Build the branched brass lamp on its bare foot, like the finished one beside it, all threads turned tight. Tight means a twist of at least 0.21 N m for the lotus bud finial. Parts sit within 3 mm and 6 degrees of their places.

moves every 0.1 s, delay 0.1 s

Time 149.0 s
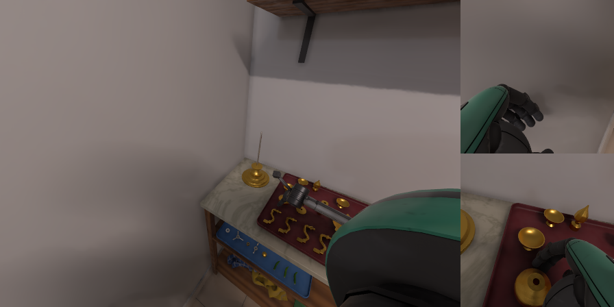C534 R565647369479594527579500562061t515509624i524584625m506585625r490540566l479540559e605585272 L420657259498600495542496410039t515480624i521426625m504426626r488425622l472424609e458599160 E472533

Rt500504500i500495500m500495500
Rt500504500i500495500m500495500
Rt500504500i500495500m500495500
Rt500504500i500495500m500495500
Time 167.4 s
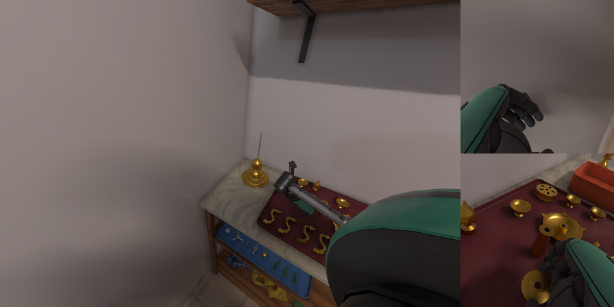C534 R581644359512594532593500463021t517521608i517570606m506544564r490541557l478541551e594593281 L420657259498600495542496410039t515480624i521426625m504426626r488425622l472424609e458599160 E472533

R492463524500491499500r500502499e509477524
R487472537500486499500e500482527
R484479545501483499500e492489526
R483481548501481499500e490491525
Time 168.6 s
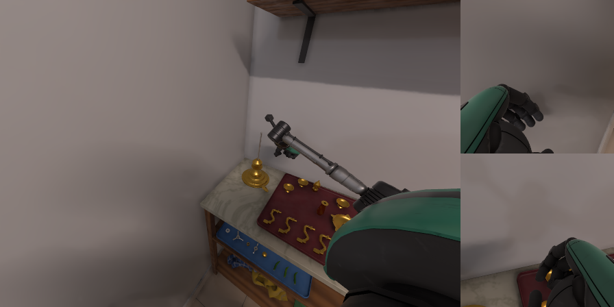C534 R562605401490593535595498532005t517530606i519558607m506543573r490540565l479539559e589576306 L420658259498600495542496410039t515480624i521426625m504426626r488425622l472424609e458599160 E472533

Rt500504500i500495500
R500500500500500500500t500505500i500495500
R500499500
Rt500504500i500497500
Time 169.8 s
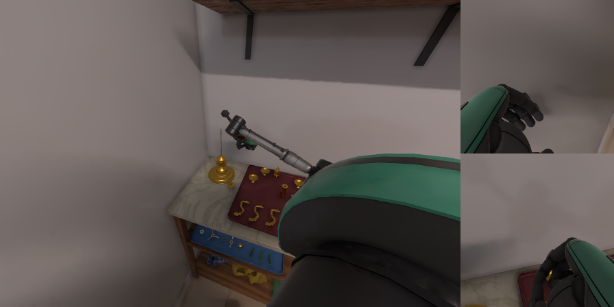C535 R512605411481593531582498557000t517540606i519550607m506543572r490540564l479539558e565576328 L415657235500600494566496425039t515480624i521426625m504426626r488425622l472424609e478598151 E456534

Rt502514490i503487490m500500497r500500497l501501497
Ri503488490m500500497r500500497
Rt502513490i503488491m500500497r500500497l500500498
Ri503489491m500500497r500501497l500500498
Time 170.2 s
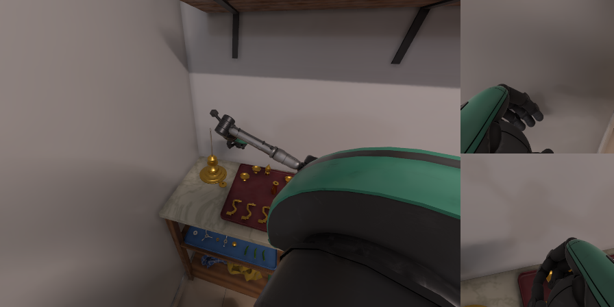C535 R505605411480593530580498560000t518541606i519550607m506543568r490540560l479540555e561576330 L415657232500600494569496427039t515480624i521426625m504426626r488425622l472424609e481598150 E454534

Rm500500497l500500498
R503501498500498500500t502510492i503492493r500500499
R508504492500493500500t500498499i500506499m500500502r500500502l500500502
R514506487500488500500t498481503i498522502m500500507r500499506l500501504
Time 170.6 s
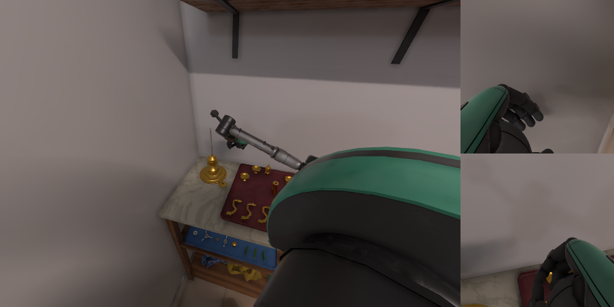C535 R505605411479593529579498562000t518540605i519551606m506543565r490540558l479540553e562576330 L415657232500600494569496427039t515480624i521426625m504426626r488425622l472424609e482598150 E454534

R518507484500485500500t497473502i497526502m500500507l500499505e542477489
R519508484500484500500t498479501i497522501r500500504l500499504e544464489
R516508483499484500500t500489500m500500503r500500502e538465488
R512507484499485500500t501497500i500504500r500500502e528483484
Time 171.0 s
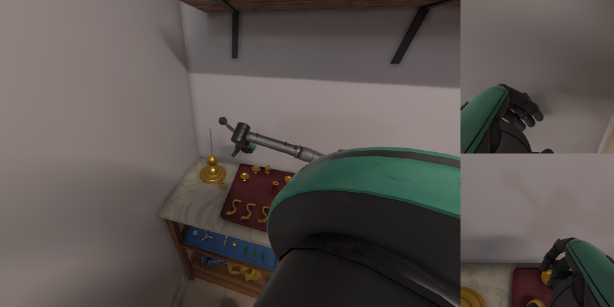C535 R512609404473593525564498577030t515516607i516578608m506543573r490540564l478539559e578567325 L415657232500600494569496427039t515480624i521426625m504426626r488425622l472424609e481599150 E454534

R511508484499486500500i500501500e521509476
R514507486499486500500t500501499i500499500e518522470
R518508485500485499500
R524511479500479499500
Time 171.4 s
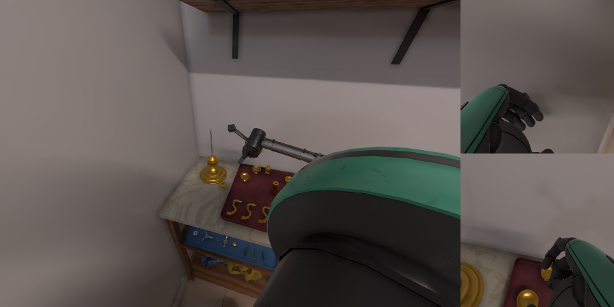C535 R518611398469593517545499589032t516515607i516580608m506543574r490540566l478539559e589567316 L415657232500600494569496427039t515480624i521426625m504426626r488425622l472424609e481598150 E454534

R529514473500474500500i500499500
R532514471500472500500
R532514471500471499500t500501500i500499500e518504452
R532514471500471499500e509510455
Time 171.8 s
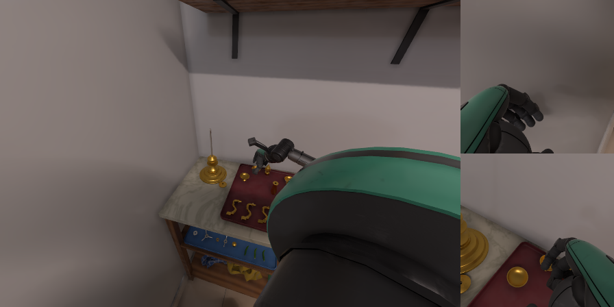C535 R530617386465594505509498600030t516516607i516579608m506543574r490540566l478539559e598573296 L415657232500600494569496427039t515480624i521426625m504426626r488425622l472424609e481598150 E454534

R531515472500471500500e501516460
R530514472500471500500e495519467
R530515471500470499500e495514476
R529515470500470499500e498505484
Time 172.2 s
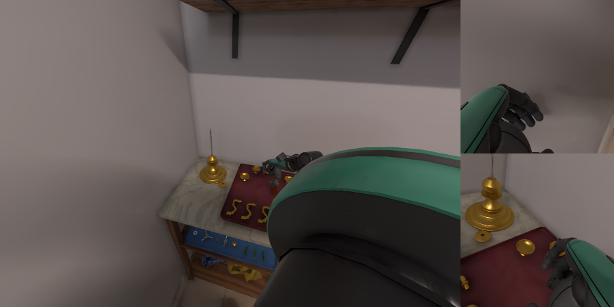C535 R543623373467594490468498595029t516516607i516578608m506543574r490540566l478539559e600579278 L415657232500600494569496427039t515480624i521426625m504426626r488425622l472424609e481598150 E454534

R529515470500470499500
R529514471499470500500e500501496
R529515471499470499500e496507500
R529515471499470499500e497505503
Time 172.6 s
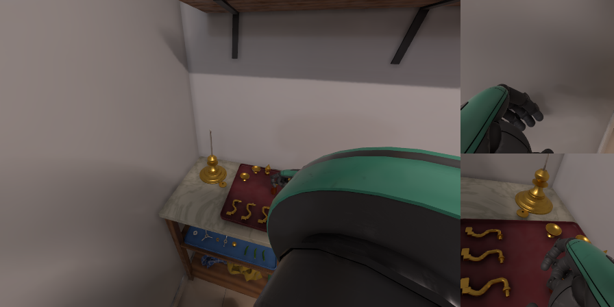C535 R556630360474594478431498573029t516516607i516578608m506543574r490540566l478539559e599580273 L415657232500600494569496427039t515480624i521426625m504426626r488425622l472424609e481598150 E454534

R529515470499470499500
R529515470499470499500
R529515470499470499500
R528514471499471499500
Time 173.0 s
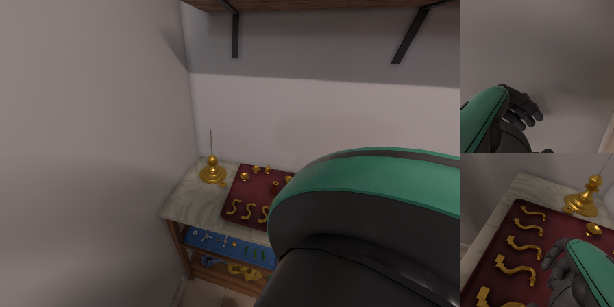C535 R569636347486594469407498537029t516516607i516578608m506543574r490540566l478539559e599580274 L415657232500600494569496427039t515480624i521426625m504426626r488425622l472424609e481598150 E454534

R526513472499473499500
R523512476499476499500
R519510481499480499500
R514507485499485498500
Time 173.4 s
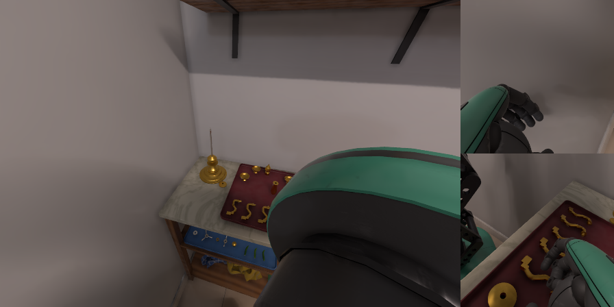C535 R580641336498594466400499501029t516516607i516578608m506543574r490540566l478539559e601577276 L415657232500600494569496427039t515480624i521426625m504426626r488425622l472424609e481598150 E454534

R510504490500490499500
R504502495
hold
R500500500
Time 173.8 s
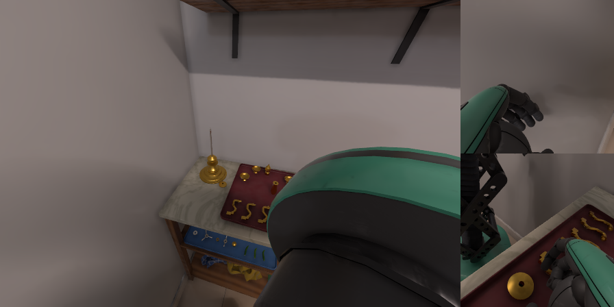C535 R584643332503594466401499489029t516516607i516578608m506543574r490540566l478539559e602576276 L415657232500600494569496427039t515480624i521426625m504426626r488425622l472424609e481598150 E454534

hold
R499502498
R498508493
R498514488
R497517487e500501493
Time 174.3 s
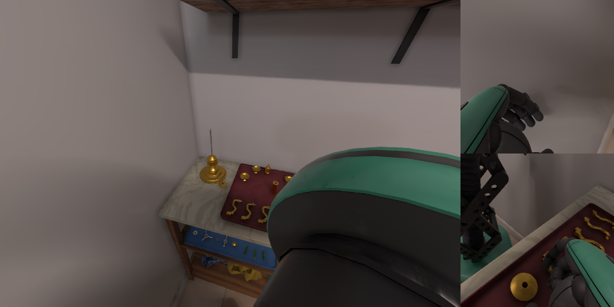C535 R584645330503594466401500489029t516516607i516578608m506543574r490540566l478539559e601576275 L415657232500600494569496427039t515480624i521426625m504426626r488425622l472424609e481598150 E454534

R498516490e500501496
R499513495500500499500e498503499
R500509498
R500505500
